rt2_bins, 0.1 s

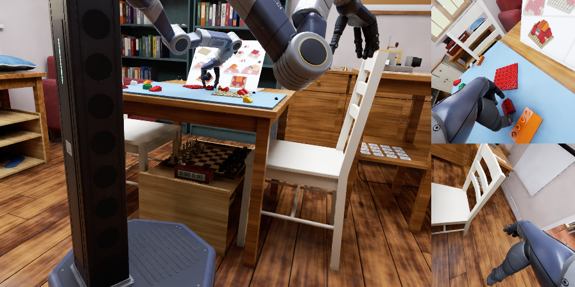R 464 -344 930, 0 0 -100, 97 -26 0, 96, tips 15 -12 123, 21 106 124, 4 106 125, -13 107 122, -28 104 102. L 588 395 756, 0 1 -100, 43 -90 0, 25, tips 15 -19 125, 15 -75 125, 6 -43 74, -10 -40 66, -21 -39 60. Base. Camera -354 -759 912, 63 72 -30, 76 -64 5

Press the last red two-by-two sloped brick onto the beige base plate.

0 128 128 128 128 128 128 0 128 128 128 128 128 128 128 128 128 128 128 128 128 128 128 128 128 127 128 128 128 187 128 128 128 128 128 128 128 128 128 128 128 128 128 128 128 128 128 128
